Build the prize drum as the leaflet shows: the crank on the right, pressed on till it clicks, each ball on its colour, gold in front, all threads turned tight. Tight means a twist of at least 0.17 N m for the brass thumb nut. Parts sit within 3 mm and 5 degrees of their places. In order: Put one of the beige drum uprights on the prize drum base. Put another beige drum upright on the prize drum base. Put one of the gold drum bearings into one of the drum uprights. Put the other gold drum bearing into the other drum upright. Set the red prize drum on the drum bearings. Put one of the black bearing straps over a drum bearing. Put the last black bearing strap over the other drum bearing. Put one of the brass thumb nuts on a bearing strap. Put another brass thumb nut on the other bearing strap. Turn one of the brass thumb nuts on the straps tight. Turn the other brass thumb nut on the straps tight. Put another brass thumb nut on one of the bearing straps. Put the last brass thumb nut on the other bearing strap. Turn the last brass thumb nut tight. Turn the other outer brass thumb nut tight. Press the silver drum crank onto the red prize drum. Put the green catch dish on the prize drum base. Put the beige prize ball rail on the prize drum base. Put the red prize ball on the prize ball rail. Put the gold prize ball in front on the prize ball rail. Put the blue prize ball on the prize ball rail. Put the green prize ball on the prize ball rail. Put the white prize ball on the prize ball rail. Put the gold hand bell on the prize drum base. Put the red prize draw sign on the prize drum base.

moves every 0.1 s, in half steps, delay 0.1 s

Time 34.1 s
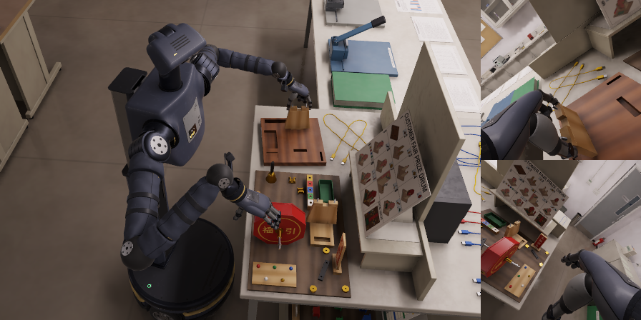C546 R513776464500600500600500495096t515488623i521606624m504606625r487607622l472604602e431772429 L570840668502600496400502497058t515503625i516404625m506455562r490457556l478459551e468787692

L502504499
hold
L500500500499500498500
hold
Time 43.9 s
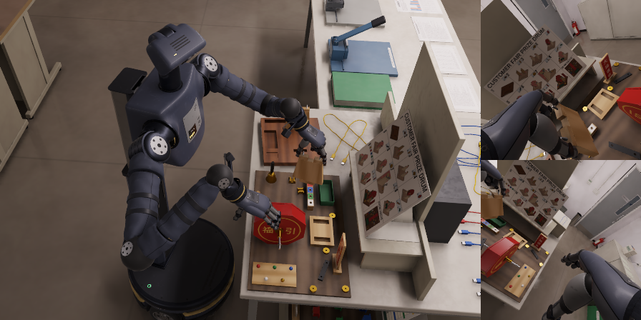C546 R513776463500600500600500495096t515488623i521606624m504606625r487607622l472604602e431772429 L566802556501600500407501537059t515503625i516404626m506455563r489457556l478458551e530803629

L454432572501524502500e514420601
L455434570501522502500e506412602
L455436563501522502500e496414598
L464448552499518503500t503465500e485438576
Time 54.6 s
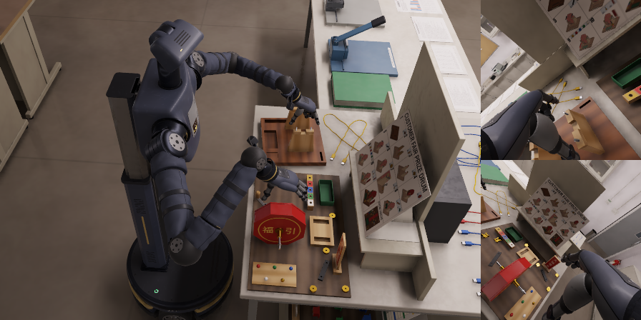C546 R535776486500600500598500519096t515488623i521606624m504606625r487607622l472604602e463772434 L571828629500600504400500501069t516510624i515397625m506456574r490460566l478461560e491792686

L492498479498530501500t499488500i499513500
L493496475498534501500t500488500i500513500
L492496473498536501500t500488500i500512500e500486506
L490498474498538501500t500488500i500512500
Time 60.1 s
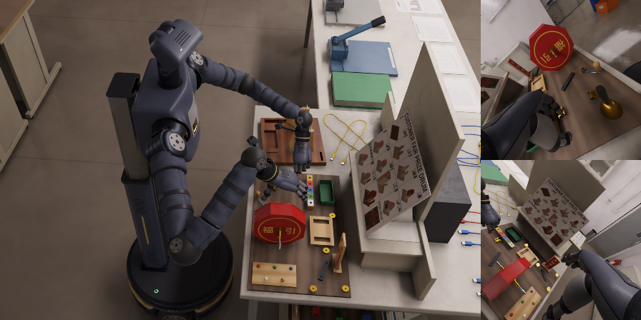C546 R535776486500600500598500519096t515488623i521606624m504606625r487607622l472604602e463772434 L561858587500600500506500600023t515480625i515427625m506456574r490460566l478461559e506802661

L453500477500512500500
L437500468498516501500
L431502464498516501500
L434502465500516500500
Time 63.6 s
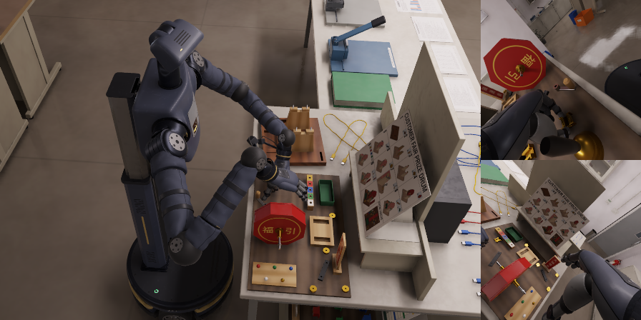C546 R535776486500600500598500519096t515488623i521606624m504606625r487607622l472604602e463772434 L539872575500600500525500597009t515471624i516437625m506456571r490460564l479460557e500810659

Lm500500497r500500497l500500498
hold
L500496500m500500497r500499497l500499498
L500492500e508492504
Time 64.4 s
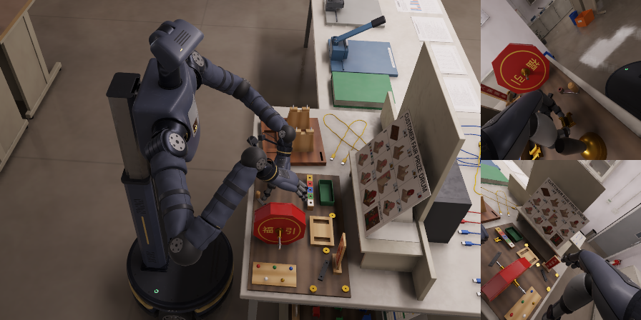C546 R535776486500600500598500519096t515488623i521606624m504606625r487607622l472604602e463772434 L539865575500600500525500597009t515470624i516436625m507456564r490459557l478459552e502808660

L535414513503502501500
L546416519503504501500i502513496r499498499
L552424530
L549434546500498500500
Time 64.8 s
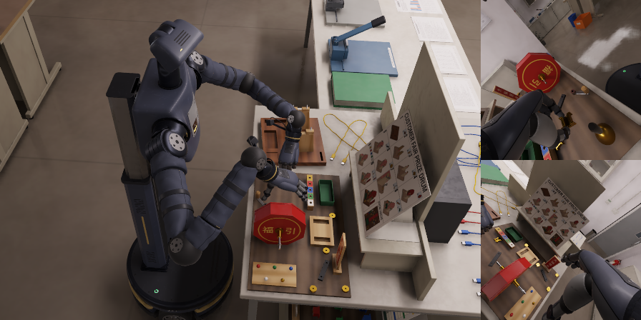C546 R535776486500600500598500519096t515488623i521606624m504606625r487607622l472604602e463772434 L548846579500600501527499596009t515470624i516436625m507455563r490457556l478458551e507801662

L541444566495494498500
L534454581490490497500
L530462591489486498500
L528466594488484496500
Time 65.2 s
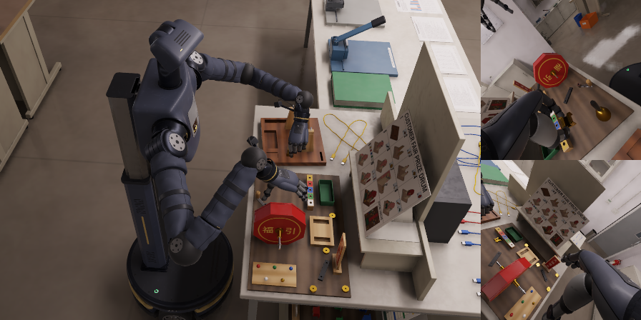C546 R535776486500600500598500519096t515488623i521606624m504606625r487607622l472604602e463772434 L556835594502600496521503598009t515470624i516437625m507455563r490457555l478458551e507794669

L528466594488484496500e460472560
L527466595488484496500
L529464596488482496500
L527466597486484497500
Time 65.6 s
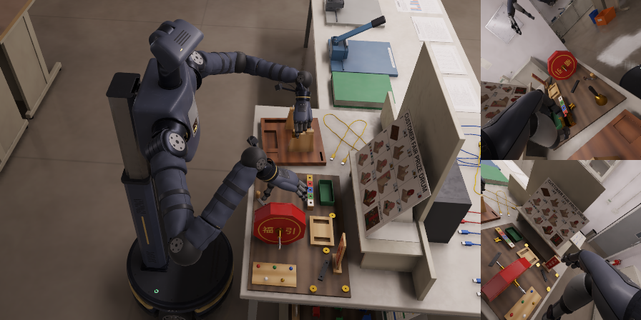C546 R535776486500600500598500519096t515488623i521606624m504606625r487607622l472604602e463772434 L563827615506599487509512599009t515470624i516437625m507455563r490457555l478458551e498789682

L527468597486484497500
L527470595488484496500
L524480593490486497500
L521494592493490498500
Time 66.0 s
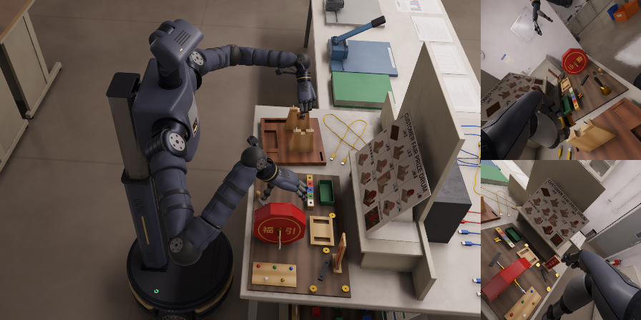C546 R535776487500600500598500519096t515488623i521606624m504606625r487607622l472604602e463772434 L569820636511597478497522597009t515470624i516437625m507455563r490457555l478458551e491785689

L516514590496494500500
L510534590e499496503
L507544587e506496498
L507546583
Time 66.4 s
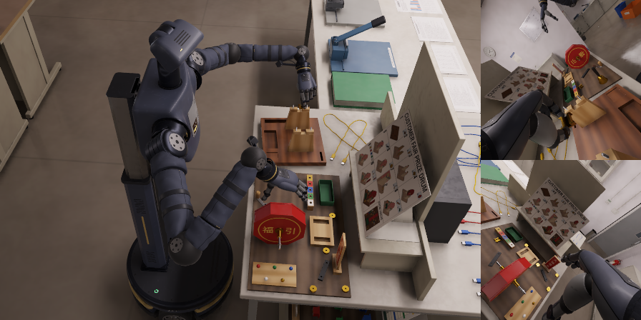C546 R535776486500600500598500519096t515488623i521606624m504606625r487607622l472604602e463772434 L572824656513596476494525597009t515470624i516437625m507455563r490457555l478458551e490783691

L505538566
L504528545
L501516525
hold
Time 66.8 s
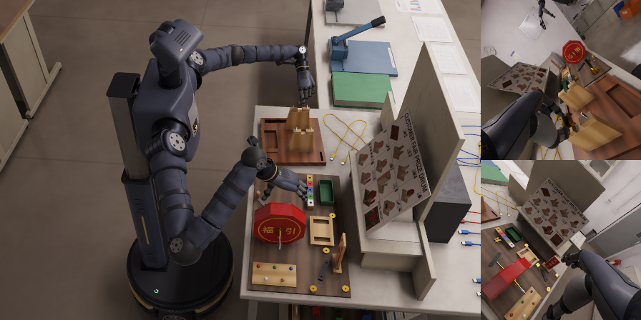C546 R535776487500600500598500519096t515488623i521606624m504606625r487607622l472604602e463772434 L573832670513596475494525597009t515470624i516437625m507455563r490457555l478458551e494784688

hold
hold
hold
hold
L500504500502500499500
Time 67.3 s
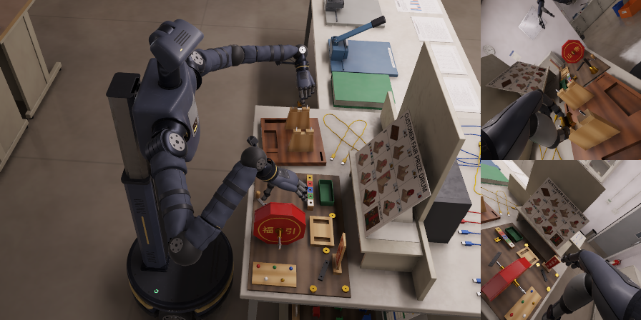C546 R535776486500600500598500519096t515488623i521606624m504606625r487607622l472604602e463772434 L573832670513596476494525597009t515470624i516437625m507455563r490457555l478458551e494784688

L499508498502498499500
L497510499501496497500
L497510499
L498510501500498500500
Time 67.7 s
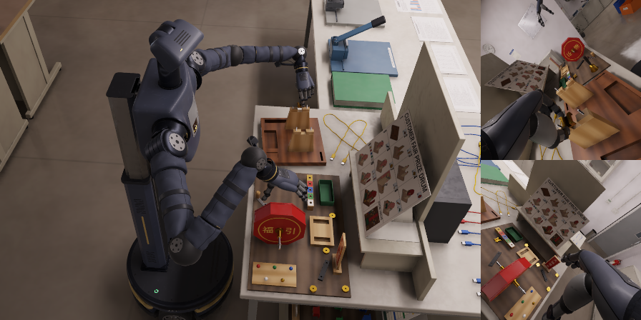C546 R535776486500600500598500519096t515488623i521606624m504606625r487607622l472604602e463772434 L572834669514596477493524597009t515470624i516437625m507455563r490457555l478458551e492785688

L500508500t502487496
hold
L499502498
L499500496
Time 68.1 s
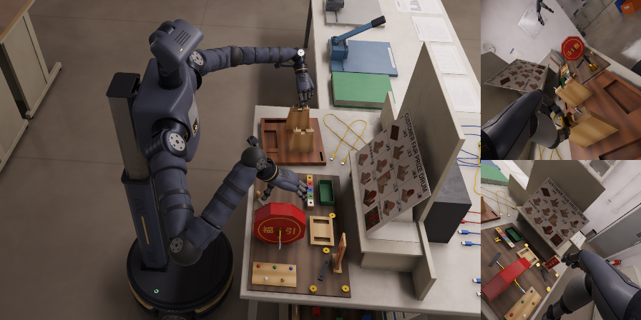C546 R535776486500600500598500519096t515488623i521606624m504606625r487607622l472604602e463772434 L572836669514596477492524597009t516470624i516436625m507455563r490457555l478458551e492785688

L500500496
L500500496
L500500494
L498500494506500500500
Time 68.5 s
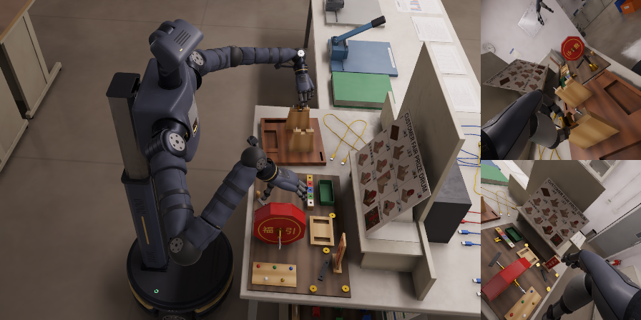C546 R535776487500600500598500519096t515488623i521606624m504606625r487607622l472604602e463772434 L572836668514596477492524597009t516470624i516437625m507455563r490457555l478458551e492786688

L496502495513498500500
L495502498511498500500
L496502501508500504500
L501502502503502509500
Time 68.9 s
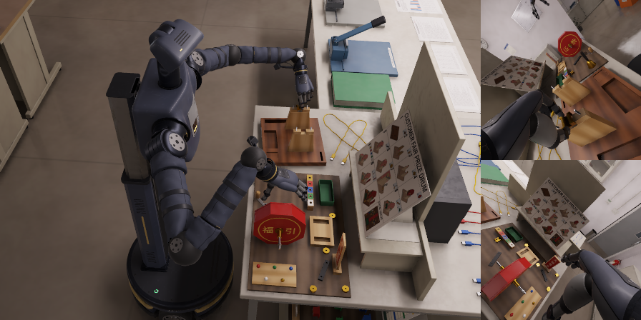C546 R534776486500600500598500519096t515488623i521606624m504606625r487607622l472604602e463772434 L572836668514598484491517598009t515470624i516436625m507455563r490457555l478458551e490785690

L503502501501502515500
L504502499500506513500
L502502499500512506500
L501500497501514502500
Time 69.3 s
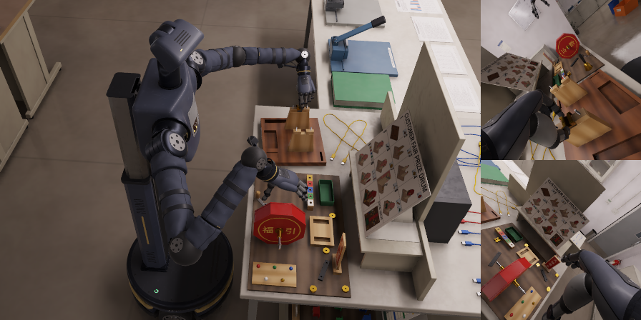C546 R535776486500600500598500519096t515488623i521606624m504606625r487607622l472604602e463772434 L572837668505599485494515599009t516470624i516437625m507455563r490457555l478458551e495785687

L500502496503514503500
L502504495513508506500
L504506494522500509500
L502506495521494511500
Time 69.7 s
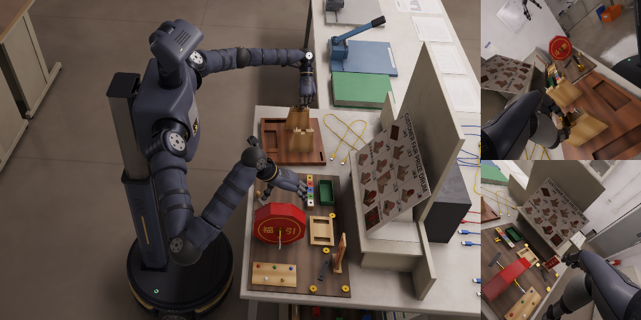C546 R535776487500600500598500519096t515488623i521606624m504606625r487607622l472604602e463772434 L572838667500600491501509600009t516470624i516437625m507455563r490457555l478458551e500784684

L503506497515492512500
L504504499507496508500
hold
L500500500
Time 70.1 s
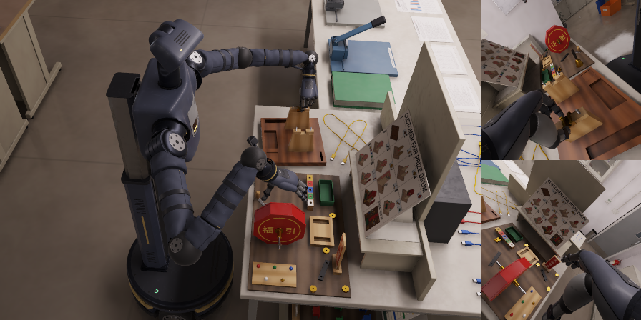C546 R535776486500600500598500519096t515488623i521606624m504606625r487607622l472604602e463772434 L573839667493600500497499600009t516470624i516437625m507455563r490457555l478458551e502783682

hold
hold
L500502500500498500500
L500506500500496500500
L500508500
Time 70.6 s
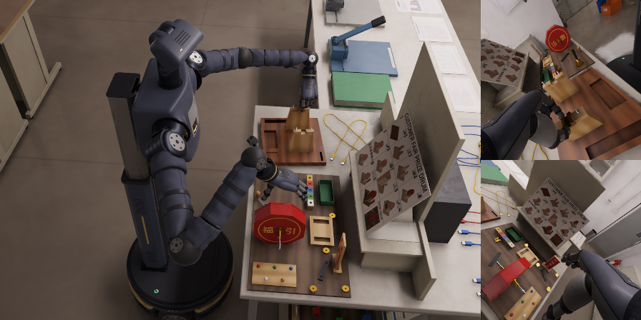C546 R535776486500600500598500519096t515488623i521606624m504606625r487607622l472604602e463772434 L573839667494600500496499600009t516470624i516436625m507455563r490457555l478458551e502783682

L500506500
L500504500
Lt500488497
L500502500
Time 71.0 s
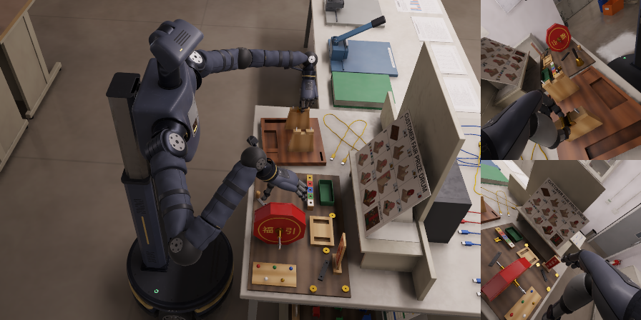C546 R534776486500600500598500519096t515488623i521606624m504606625r487607622l472604602e463772434 L573840667494600500495499600009t516470624i516437625m507455563r490457555l478458551e502784682

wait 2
Lt500493498i500507498
Lt501500500i500500501
Lt500502500i500498500
Lt500503500i501497500
L500502500t500504500i501497499
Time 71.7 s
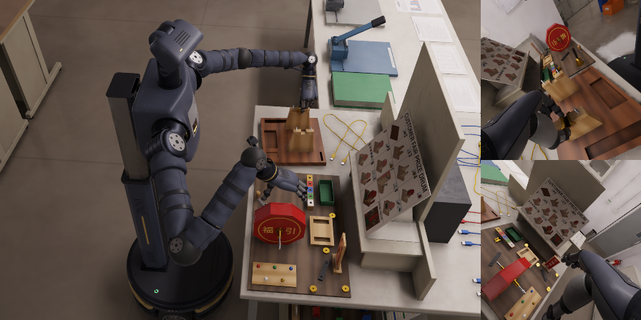C546 R535776486500600500598500519096t515488623i521606624m504606625r487607622l472604602e463772434 L573841667494600500495499600013t516473624i515435626m507455563r490457555l478458551e502784682

Lt500507500i500493500m500501503r500501502l500501501
Lm500501507r501504503l501503503
Li499495500m500501508r500501505l500501504
Lm500500506r500501504l500501503
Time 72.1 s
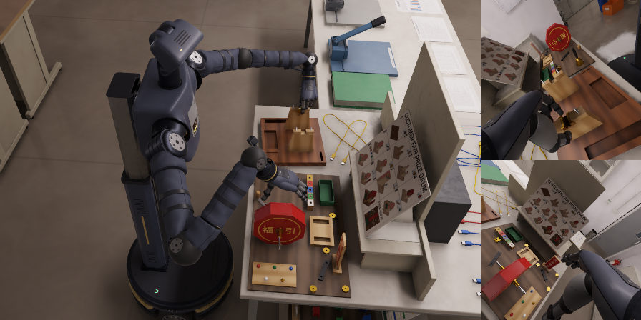C546 R535776486500600500598500519096t515488623i521606624m504606625r487607622l472604602e463772434 L573841667494600500495499600022t516479624i516428625m507456567r490459558l478460553e502784682

Lm500500505r500500507l500499504
Lr500501505l501501504
Lr500500504l501501504
hold
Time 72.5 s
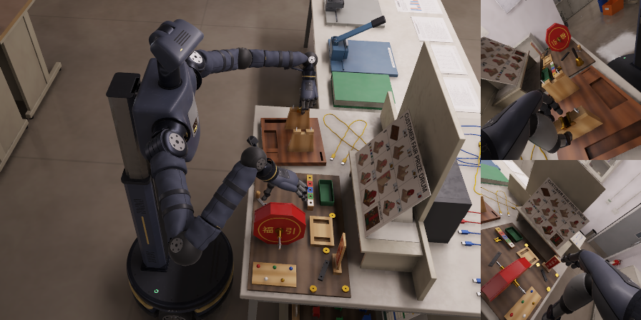C546 R535776486500600500598500519096t515488623i521606624m504606625r487607622l472604602e463772434 L573841667494600500495499600023t515480624i515427625m507457573r490460565l478460558e502784682

hold
L500492500t500502500i500498500
L500480500
L498462494
L497448486
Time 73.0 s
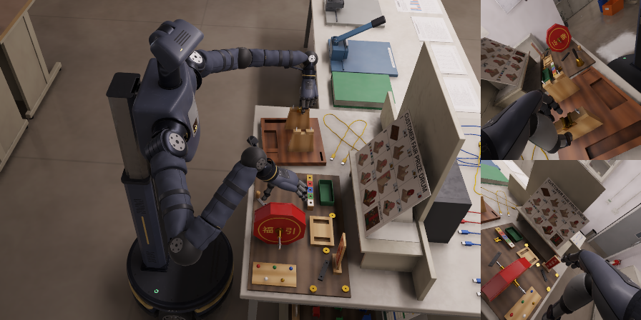C546 R535776486500600500598500519096t515488623i521606624m504606625r487607622l472604602e463772434 L573839667494600500495499600025t515481624i515425625m507456574r490460566l479461559e502783682

L493446464e490480519
L488454438
L484466416499500498500
L483478402
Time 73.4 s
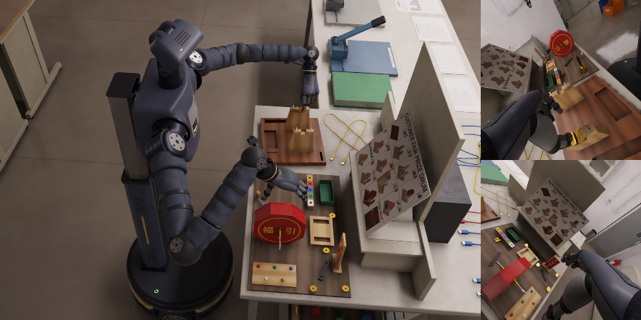C546 R535776487500600500598500519096t515488623i521606624m504606625r487607622l472604602e463772434 L571828660494600501495499600026t515482624i515425625m507456574r490460566l479461559e499780686

L481484396
L483486396499500498500
L485496397
L488510398499500498500
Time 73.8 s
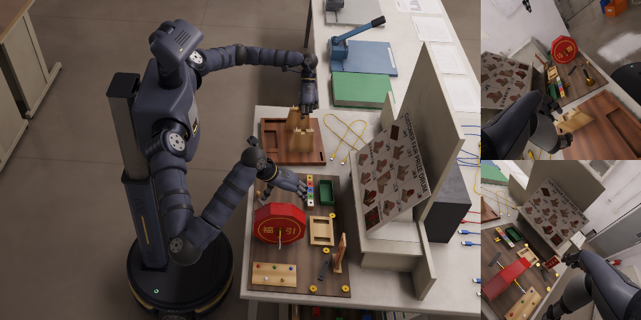C546 R535776486500600500598500519096t515488623i521606624m504606625r487607622l472604602e463772434 L568824637495600501495499600026t515482624i515425625m507456574r490460566l479461559e498782685

L493526400499500498500
L498538403499502496500e524524466
L499548406499502496500
L500552408499500496500
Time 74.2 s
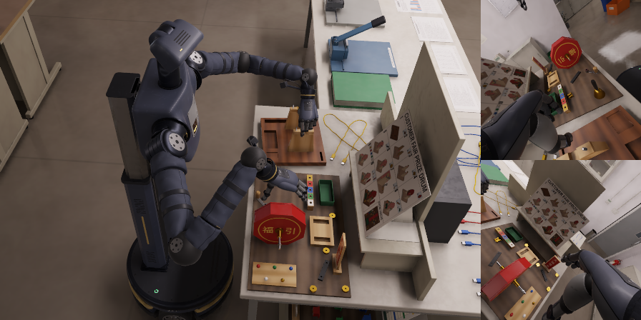C546 R535776486500600500598500519096t515488623i521606624m504606625r487607622l472604602e463772434 L566830612497600501496499600026t515482624i515425625m507456574r490460566l479461559e504789676

L498558409500500494500
L499562411500502494500
L498564413500502494500
L499562417500500494500
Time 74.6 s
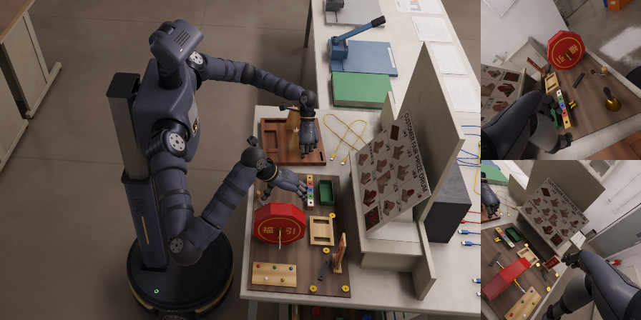C546 R535776486500600500598500519096t515488623i521606624m504606625r487607622l472604602e463772434 L566842594500600501497499600026t515482624i515425625m507456574r490460566l479461559e508795668

L498560420500500494500
L498556426
L498542443499502496500
L498528465499502496500
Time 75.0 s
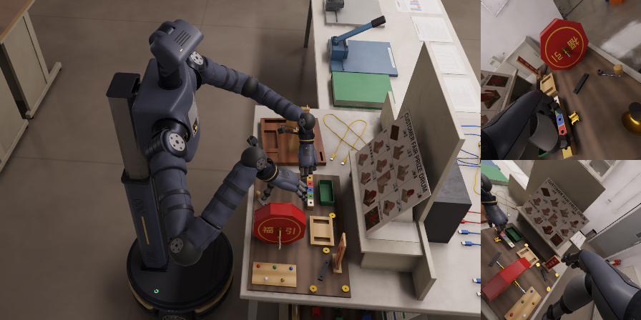C546 R535776486500600500598500519096t515488623i521606624m504606625r487607622l472604602e463772434 L566855577503600501497499600026t515482624i515425625m507456574r490460566l479461559e510802655

L498514484
hold
hold
hold
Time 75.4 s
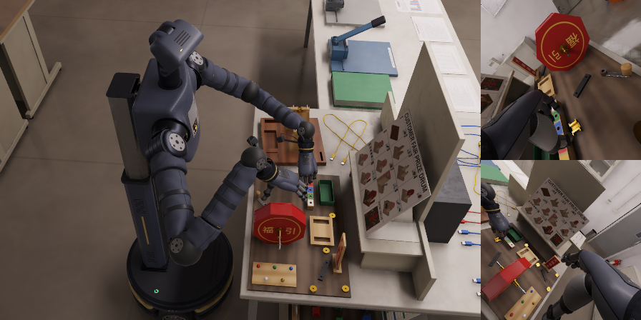C546 R535776486500600500598500519096t515488623i521606624m504606625r487607622l472604602e463772434 L566859572505600500498500600026t515482624i515425625m507456574r490460566l479461559e511804651

hold
L500508500500498500500
L501520502500496500500
L501536502500496500500
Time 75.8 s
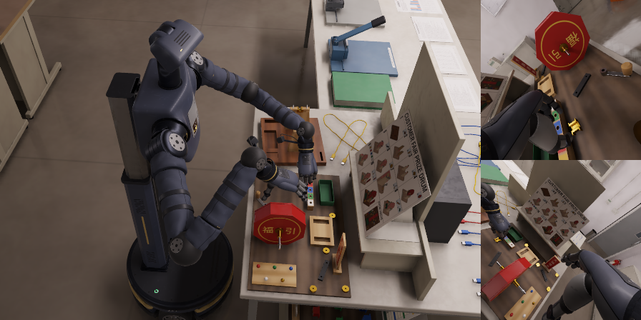C546 R535776486500600500598500519096t515488623i521606624m504606625r487607622l472604602e463772434 L566860572505600501497500600026t515482624i515425625m507456574r490460566l479461559e510805651

L503544501499496498500
L503544501499496498500
L500536500
L500524500500498500500e499502496
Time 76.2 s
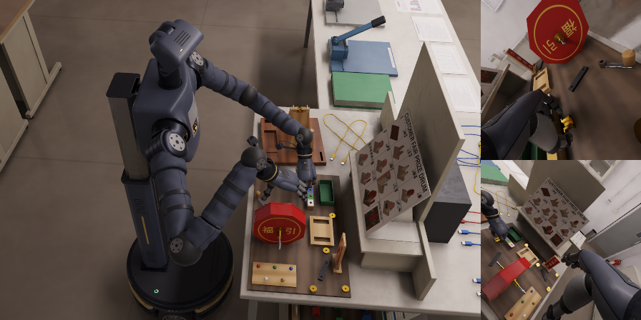C546 R535776486500600500598500519096t515488623i521606624m504606625r487607622l472604602e463772434 L567869572505600500494500600026t515482624i515425625m507456574r490460566l479461559e509808649

L500514500
hold
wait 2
Lt500495500i500505500
hold
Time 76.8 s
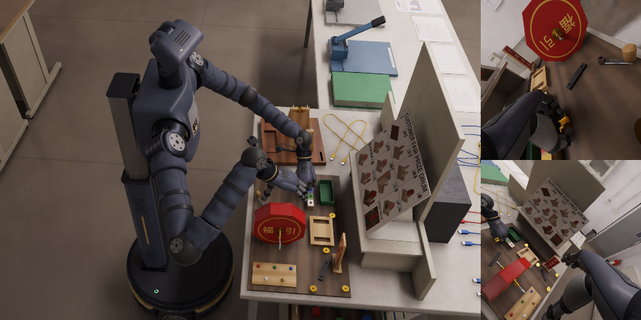C546 R535776486500600500598500519096t515488623i521606624m504606625r487607622l472604602e463772434 L567872572505600500493500600026t515482624i515425625m507456574r490460566l479461559e508808648

Lt500495500
Lt500496500i500505500
Lt500496500
Li500505500
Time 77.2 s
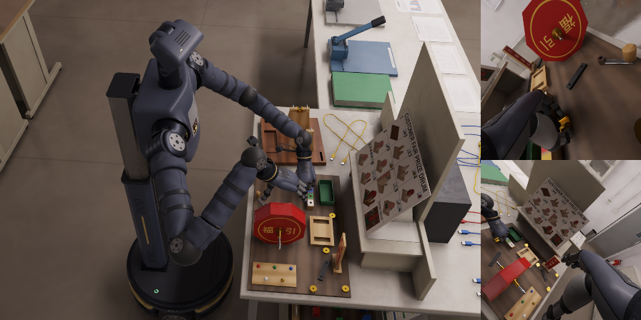C546 R535776486500600500598500519096t515488623i521606624m504606625r487607622l472604602e463772434 L567872572505600500493500600018t516476624i515430625m507456574r490460566l479461559e508808648

Lt500496500i500505500
Lt499496500i500505500
Lt499496500i500505500
Lt499496500i500505500
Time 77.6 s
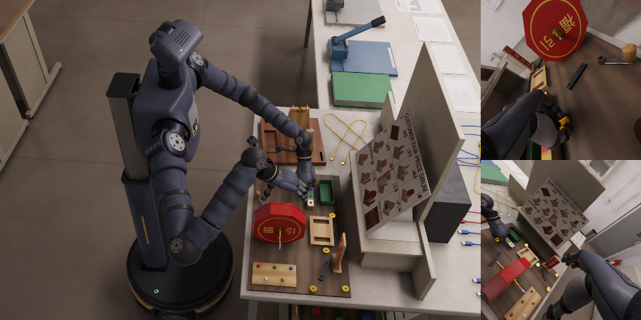C546 R535776486500600500598500519096t515488623i521606624m504606625r487607622l472604602e463772434 L567872572505600500493500600010t515472624i515436625m507456574r490460566l479461559e508808648

Lt500499500i500502500
Lt501495498i501506498m500500499r500500499l500500499
Lt501492498i501509497m500500497r500500497l501500497
Li501508497
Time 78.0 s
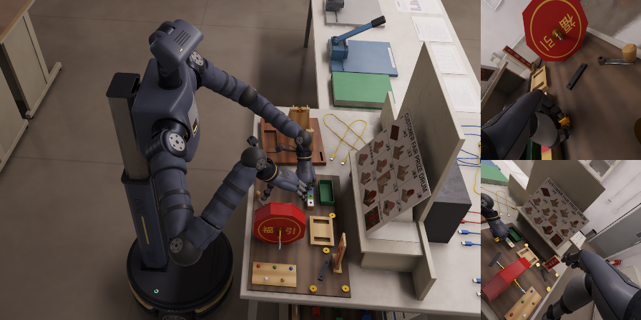C546 R535776486500600500598500519096t515488623i521606624m504606625r487607622l472604602e463772434 L567872572505600500493500600008t515471624i515438626m507456573r490460565l479461559e508808648

Lt500490498i501508498m500500497r500500497l501499497
Lm500500497r500500497l501500498
Lt501490498m500500497l500500498
Lt501491498m500500497r500500497l500500498
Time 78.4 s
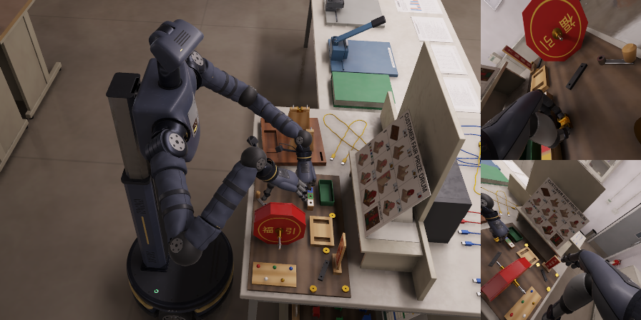C546 R535776486500600500598500519096t515488623i521606624m504606625r487607622l472604602e463772434 L567872572505600501493500600008t515470624i515438626m507456569r490460561l479461555e508808648

hold
L498500501i501509497m500500497r500499497l500499498
L494500502
L490500502m500500497r500499498l500499498
L484498502
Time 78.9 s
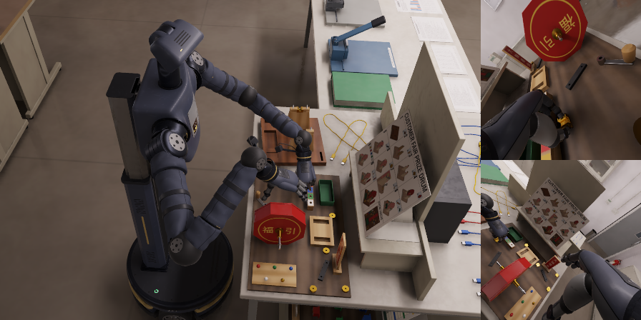C546 R535776486500600500598500519096t515488623i521606624m504606625r487607622l472604602e463772434 L566872572505600501493500600008t515470624i515438625m507456566r490459558l479460553e508808649

L480498503
L480500503m500499498r499499499l500499499
L484500502
L487500500
